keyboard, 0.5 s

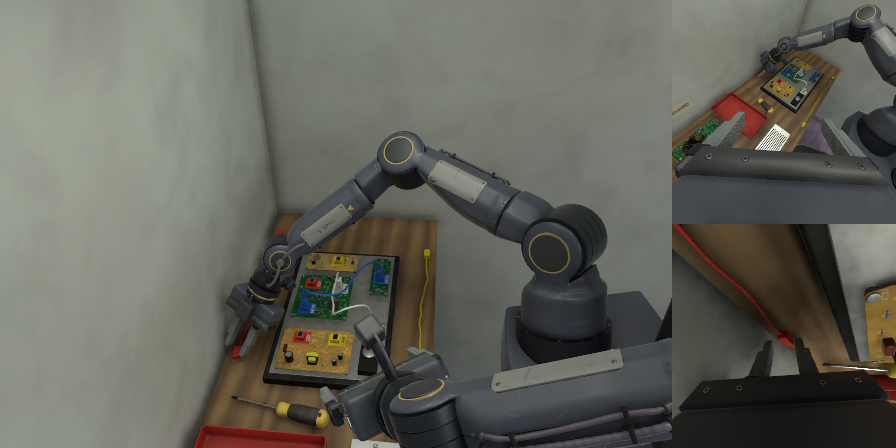R -261 972 867, -47 82 -33, 78 21 -59, 31. L 11 612 486, -23 61 76, 92 -13 38, 110. Base. Camera 1778, -3 61 79, 100 5 0

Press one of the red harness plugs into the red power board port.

R> f5 s1 x31
